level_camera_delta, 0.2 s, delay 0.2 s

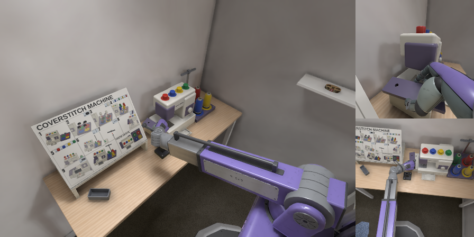R -70 796 814, -41 74 53, 56 -25 79, 22, tips 14 17 122, 14 75 123, 7 33 70, -8 29 64, -17 31 56. Base. Camera 921, 6 66 75, 100 -8 0

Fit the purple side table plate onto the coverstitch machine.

R498522532502515498485t503530491i505469492m500500500r500500499l501500501 B500500500
